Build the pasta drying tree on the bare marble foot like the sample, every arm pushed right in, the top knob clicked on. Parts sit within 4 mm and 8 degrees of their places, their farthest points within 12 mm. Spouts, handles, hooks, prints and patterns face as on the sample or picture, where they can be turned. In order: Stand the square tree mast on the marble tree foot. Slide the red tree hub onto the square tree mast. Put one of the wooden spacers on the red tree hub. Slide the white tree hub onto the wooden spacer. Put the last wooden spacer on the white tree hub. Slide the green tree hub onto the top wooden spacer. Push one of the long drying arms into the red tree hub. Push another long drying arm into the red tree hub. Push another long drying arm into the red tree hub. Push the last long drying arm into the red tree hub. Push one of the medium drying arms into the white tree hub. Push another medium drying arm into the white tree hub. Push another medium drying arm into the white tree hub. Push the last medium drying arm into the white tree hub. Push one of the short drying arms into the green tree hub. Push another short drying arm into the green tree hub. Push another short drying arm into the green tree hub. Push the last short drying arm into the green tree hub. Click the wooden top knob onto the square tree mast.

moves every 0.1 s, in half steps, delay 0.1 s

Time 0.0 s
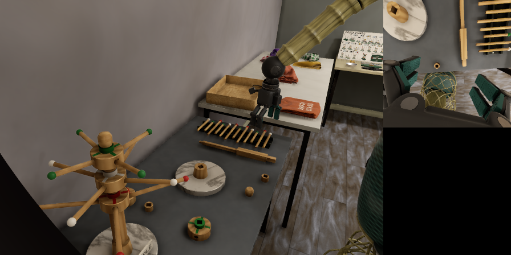C528 R576628500499600500575500567112e665490490

hold
R500494500
R500482500e500484500
R500468500e498466501
R499454498e500456500
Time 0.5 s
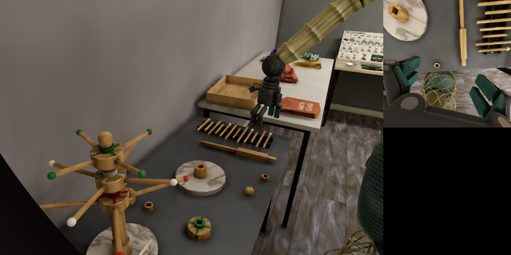C528 R576625500499600500575500567112e666489490

R500448497e506456498
R500452500e504458499
R500458500e500460500
R500462500e497460500
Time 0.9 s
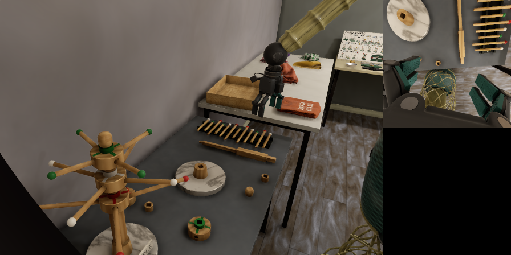C528 R576615500499600500575500567112e667479490

R500460500e500458500
R500460500e498460501
R500462500e498460501
R500472500e493464500
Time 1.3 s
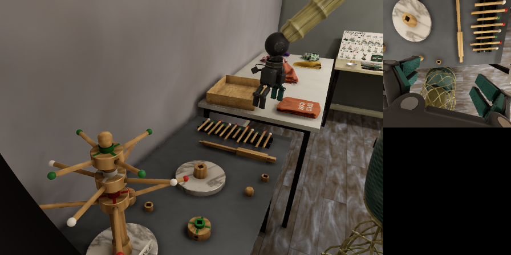C528 R576606500499600500575500567112e666470490

R499486498e493478500
hold
R500500500
hold
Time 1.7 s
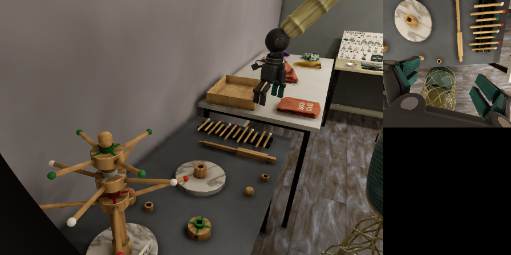C528 R576604500499600500575500567112e665465490

hold
hold
B500500507
B500500523
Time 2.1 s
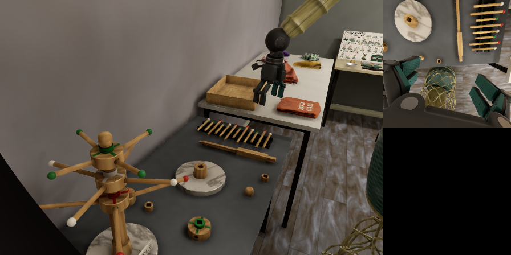C528 R576603499499600500575500567112e665465490

B500500540
R496500495 B500500553
B500500561
B500500563
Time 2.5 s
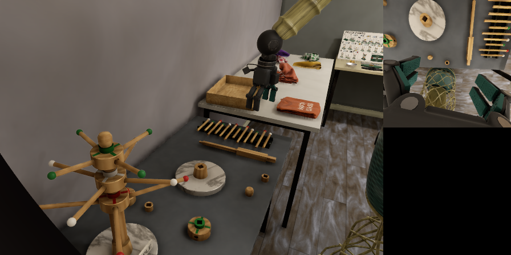C528 R564603484499600500565500576112e656465488

B500500557
B500500547
B500500531
B500500513
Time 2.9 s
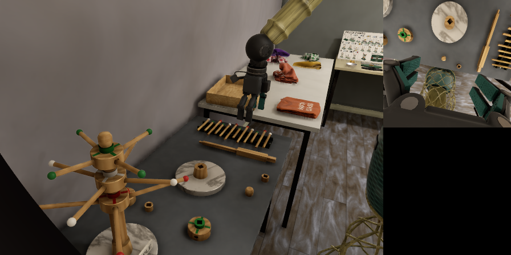C528 R551603464499600500552500585112e640465481

R502498503
hold
hold
hold
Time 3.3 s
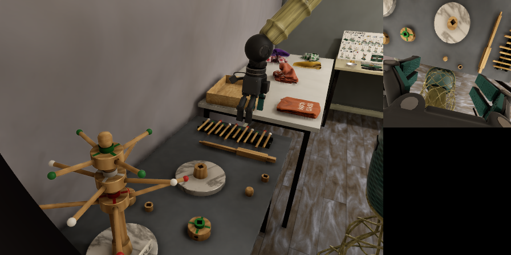C528 R551603463499600500551500586112e639465480

R499504513501490502460
R499510530501476502460
R500520554501458504460
R498528576502442506467
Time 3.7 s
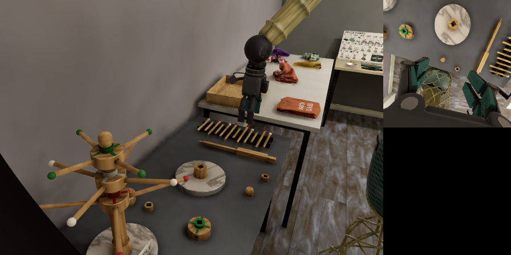C528 R551605467498600501540500592072e639466484

R496532590500428507500
R496536594499420508500e517554640
R497538588500416510500e524564646
R500538579498416511500e529574639
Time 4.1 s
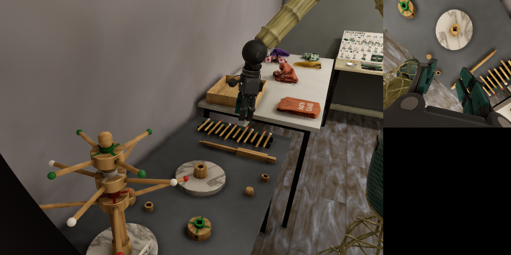C528 R550612487493600498485501599054e641474509

R504540566497416510500e532582633
R508544556496416508500
R514548547495416506500
R518550539492418506500
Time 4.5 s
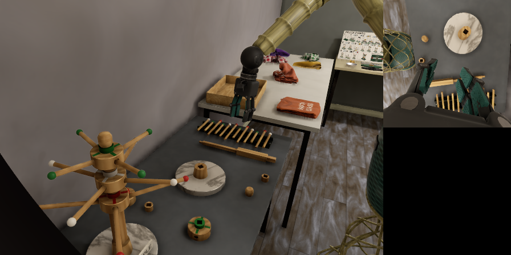C528 R551622501490599489428500570054e648492539

R522554531492418506500
R528558524491416504500e522602578
R531562522491416501500e516598567
R533564525491418501500e509592553
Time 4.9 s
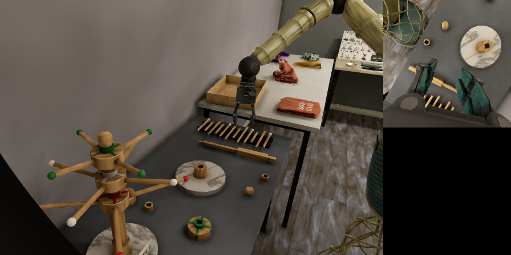C528 R557634508497598479401500514054e653514559

R533568528491418501500e500586542
R535572531492418499500e493578532
R536576540492418496500e488572524
R536578546492418496500e485564516
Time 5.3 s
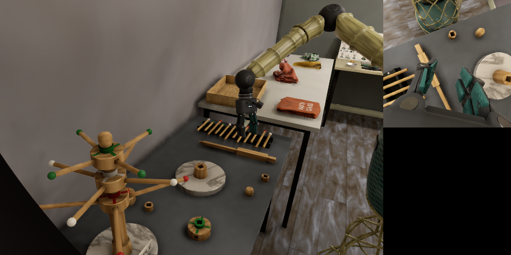C528 R564650515513596476412500453054e654533569

R531576547494422495500e480556510
R526566543496432495500e475546503
R518546532498452497500e480530500
R510528520500470497500e487516499
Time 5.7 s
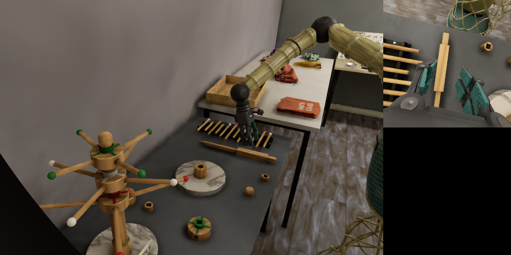C528 R571666525529594483449500414054e650546571

R505512506502484499500e492506499
Re496500498
R500498500500500500500
R500498500
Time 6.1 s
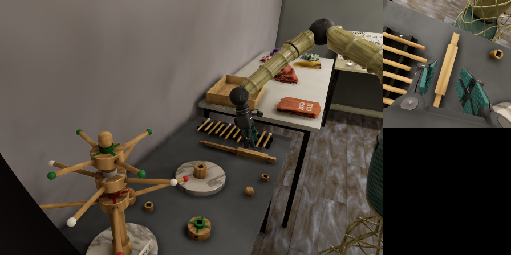C528 R572668527531594486458500409054e648549571

R499500498
R499510498
R499520498
R499532498
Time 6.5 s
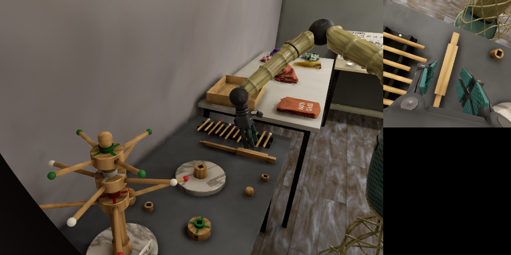C528 R572670527531594486458500409054e648549571

R499542498
R499546498
R502542499
R502530499
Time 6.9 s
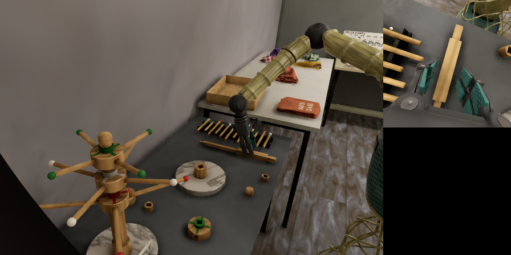C528 R571679527531594486458500409054e644553571

R500520500e497518502
hold
hold
hold
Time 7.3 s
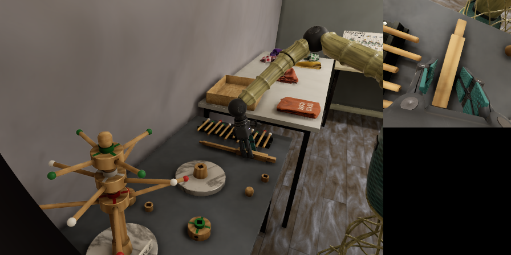C528 R572683527531594486458500409054e643557571

R500500497500502500460
R502500499500502500460
R500500500500500500460
R500498500500498500471
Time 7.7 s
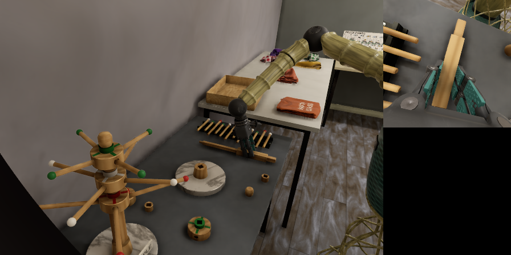C528 R572683527531594485457500410029e643557571

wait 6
R499498498
hold
R499498498
hold
hold
R496490495502500503500
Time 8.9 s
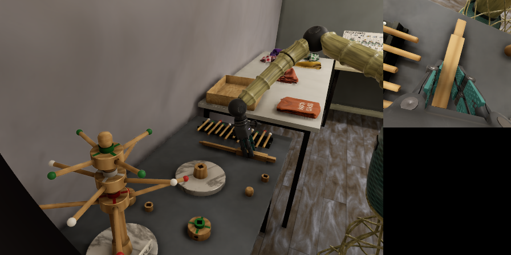C528 R572683526531594486458500409028e643557571

R491480491504500505500
R480464480507500513500
R465450466511500522500
R446440450515500531500e493448483
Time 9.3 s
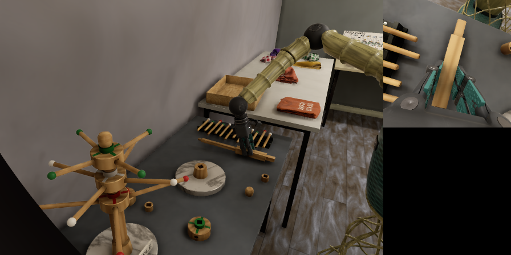C528 R569679524527596488458500409028e643553570

R434436439517502537500e485442476
R429436436519504543500e475436466
R427434437521506546500e471432459
R428434441523510545500e463434453
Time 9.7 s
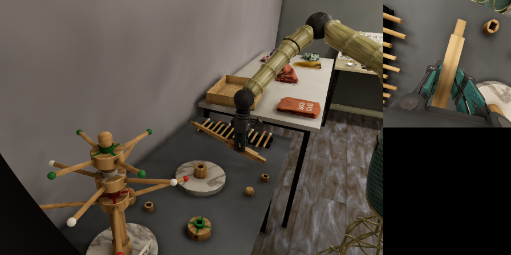C528 R556665512500600501456501410028e640540565

R430436444524516544500e455442448
R431438449527524544500e442454441
R430440452530528545500e431464432
R428438451536534546500e410470412
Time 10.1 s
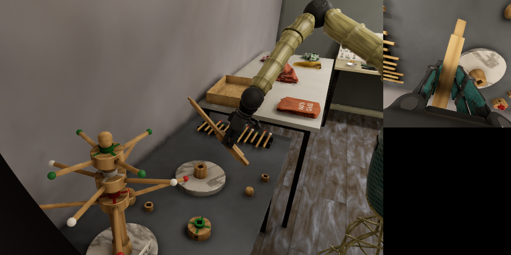C528 R540652500468592521445501416028e630527553

R426438449540538545500e391482394
R429450450541538540500e387506392
R436464452539536534500e388520383
R440470455539536531500e394520370
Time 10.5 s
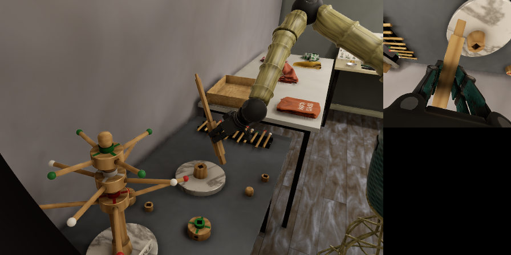C528 R525639489452569555425500434028e609524533

R447478454540534525500e402526364
R456486456537530520500e416534373
R471494467527520513500e444530412
R487500482515510507500
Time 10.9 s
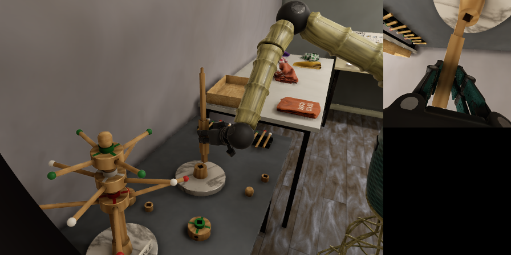C528 R513634479458541581411499454028e588529505

R496500495505504504500
hold
hold
hold
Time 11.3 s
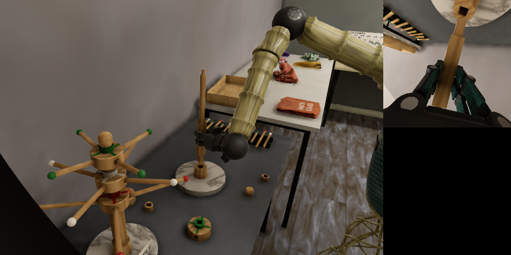C528 R511634477461535585409499459028e584532499

hold
R502500503
hold
hold
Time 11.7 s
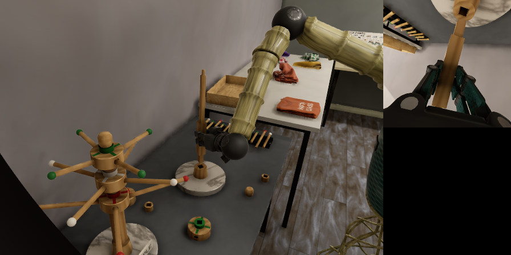C528 R511635477461535585409499459028e584532499

R502498499
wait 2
R500504500
R502508499
R503514498
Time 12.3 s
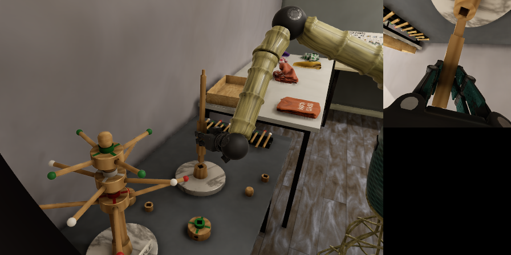C528 R512635477461535585409499459028e584532499

R503518498
R502518499
R500518500e494518502
R500520500
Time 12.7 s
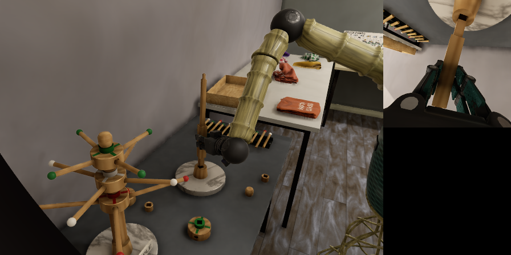C528 R512639477461535585409499459028e583534498

R502524499
R502528499
R502534499500500500500e490526497
R501542502e490532500
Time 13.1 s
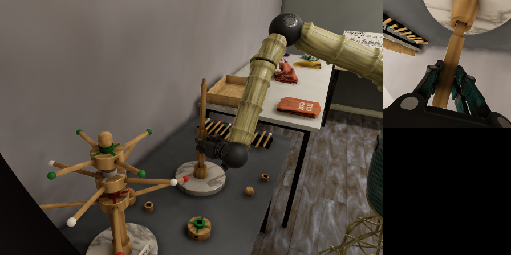C528 R512643477461534586409499459029e582538498

R500544503e491532501
R500538503
R498530501
R498520501
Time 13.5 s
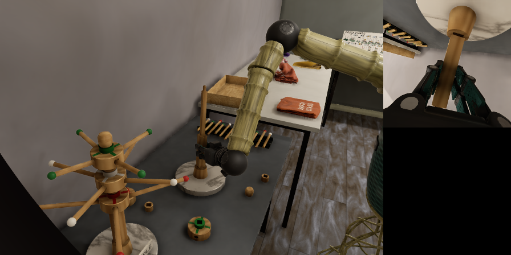C528 R512650477461534585409498459028e580543497

hold
hold
R498502501500500500500
hold
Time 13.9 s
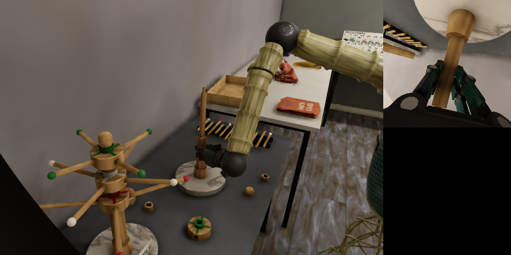C528 R512651477461534586409499459028e579544497

hold
hold
R500500500
hold
hold
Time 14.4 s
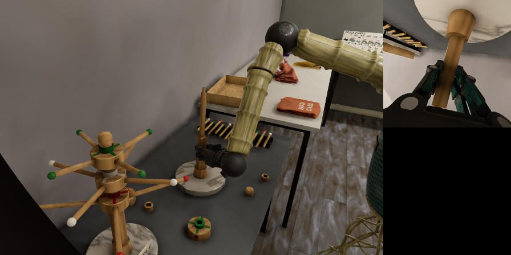C528 R512651477461534586409499459028e579543497

hold
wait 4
R500500500500500500519
hold
hold
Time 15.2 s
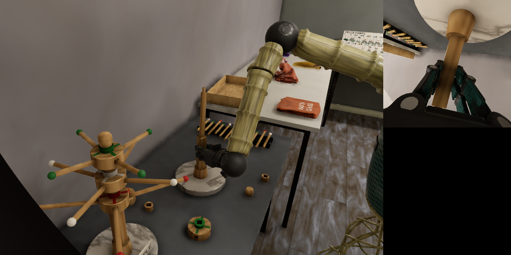C528 R512651477461534586409499459032e579543497

hold
hold
R504500495
R506502488499500498500
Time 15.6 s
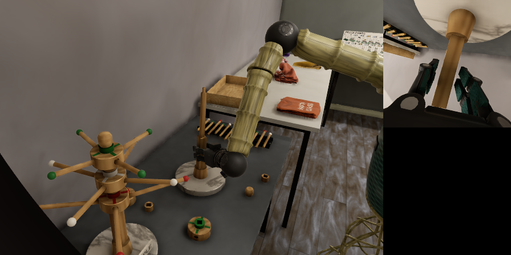C528 R512651477461534586409499459048e579543497

R511492475497502500500
R517478463496504498500e501490494
R518470460489514495500
R514470465480526492540e504490502
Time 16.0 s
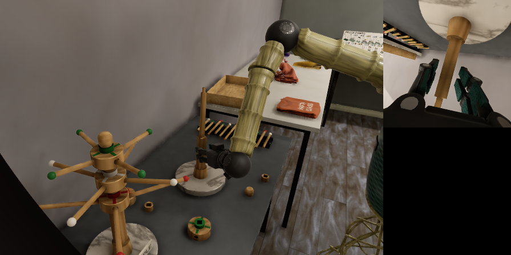C528 R515648470464537585408499461048e579542495

R508476467467542492540e504486499
R505486459455556493540e503488498
R501494447449562495537e501516514
R499500434446564500500e499544533
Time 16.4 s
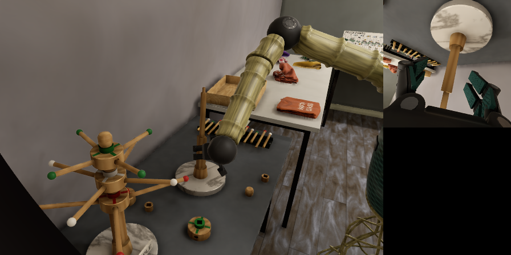C528 R517643462495561579400498495094e580540495

R493506426444566508500e498556538
R485508422445566515500e500558542
R472512424449566522500e503558542
R458516429451568528500e506556543
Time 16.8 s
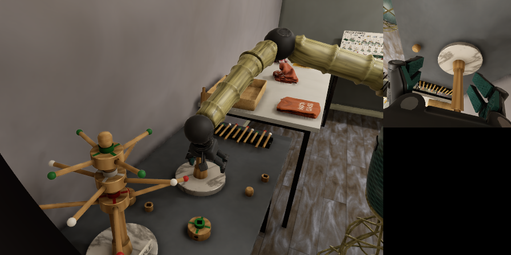C528 R515644445519588543410498543103e580550502

R444520439454568536500e510550545
R432522450458566540500e514538544
R419522463464566546500e514536539
R408524475470566551500e513526532
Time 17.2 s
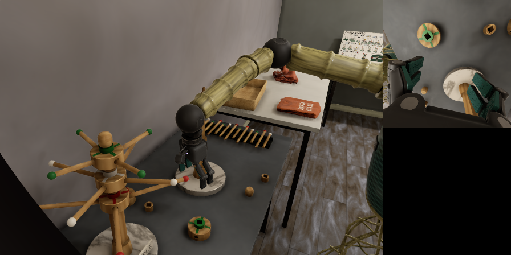C528 R502649433506600506443499582103e581560510

R397526491477566556500e507520520
R392526504482564557500e502512506
R389526514489562557500e493510487
R386530523497558557500e481512464
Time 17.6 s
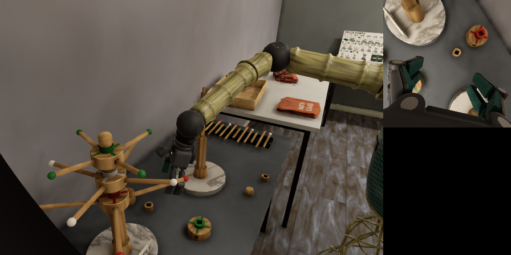C528 R476655433461592499496499600103e581565512

R385528532503552555500e473526448
R385528539506544550500e473538443
R393528543508532541500e472550441
R404526542508522531500e480550448
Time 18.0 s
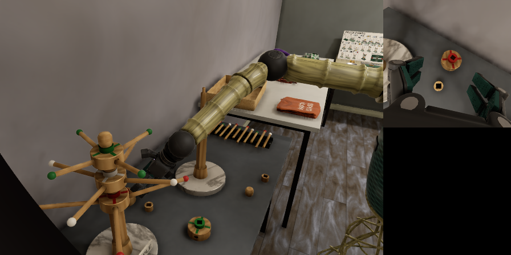C528 R454660439437576517526500597103e577570503

R427522535508512521500e484542457
R452518522505504511500
R472508515
R492506506501500504500
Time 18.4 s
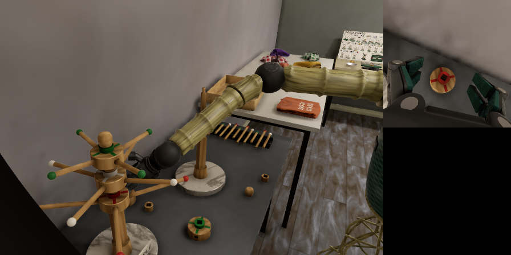C528 R440664446430568525534500594103e573579494

R498500501
hold
hold
hold
R498508501
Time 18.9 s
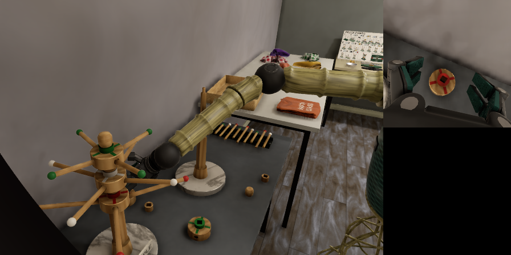C528 R440665446429566525534501594103e573580493

R497518502
R492532503
R490540503
R490546503e499538486
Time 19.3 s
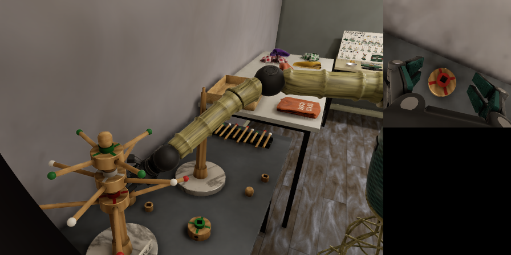C528 R439668447429566525534501594103e573583492

R490544503e498538484
R490540503e497538482
R491534501
R494524502
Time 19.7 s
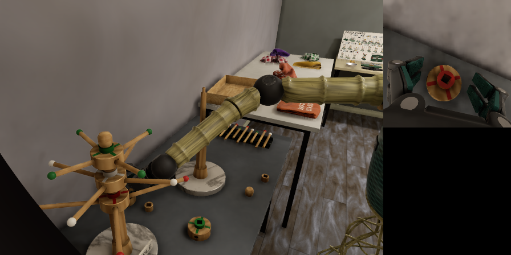C528 R436678447429566525534500594103e572591488

R497516502
hold
hold
hold
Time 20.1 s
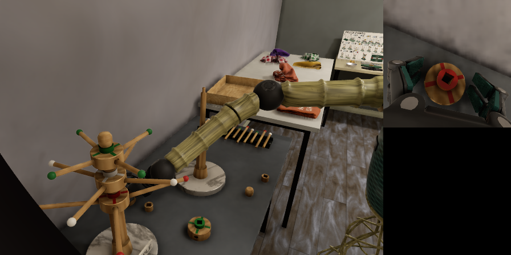C528 R435682448429566525533500594103e572594486

R500500500500500500460
R500500500500500500460
R500500500500500500460
R500498500500500500460
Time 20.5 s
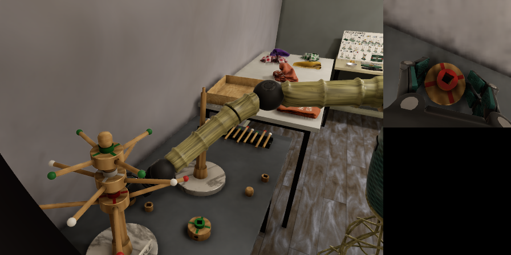C528 R435682448429566525533500594078e572594486

R500500500500500500490
R502498499500500500490
R502498499500500500490
hold
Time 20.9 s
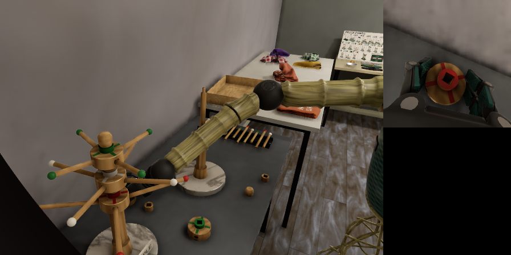C528 R435682448429566525533500594077e572594486

R500500500
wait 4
R503490498
R510480493
R525464487500500497500
R541448475499500496500
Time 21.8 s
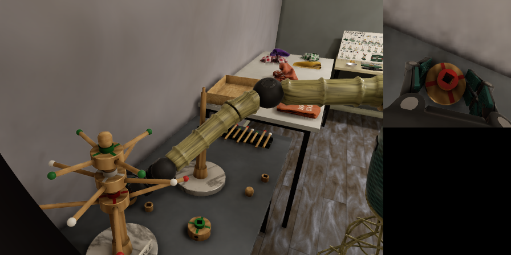C528 R437680447429566525533500594077e572592487

R557434469498500494500e510438542
R569424465497500492500
R568416468496500491500
R567408469496500488500e515422534
